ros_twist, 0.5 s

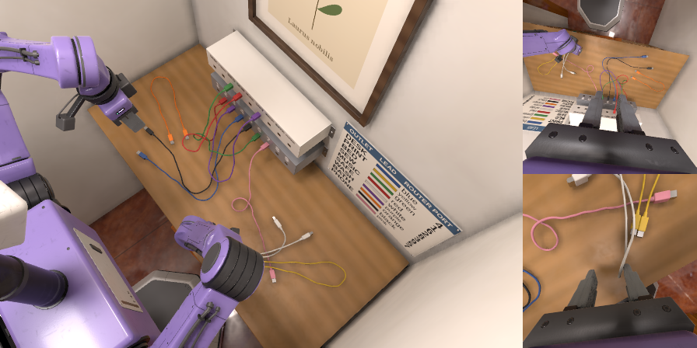R 373 -21 62, 25 -10 -96, -36 -93 0, 48. L 353 200 528, 17 0 -99, 0 100 0, 27. Base. Camera 290 -302 1220, 26 31 -91, 78 -63 1

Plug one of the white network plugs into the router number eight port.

right_twist: {linear: {x: 0.010, y: -0.019, z: 0.108}, angular: {x: 0.10, y: 0.17, z: -0.52}}
right_gripper: {position: 0.043}
left_twist: {linear: {x: 0.000, y: 0.000, z: 0.000}, angular: {x: 0.00, y: 0.00, z: 0.00}}
left_gripper: {position: 0.027}
cmd_vel: {linear: {x: 0.000, y: 0.000}, angular: {z: 0.000}}
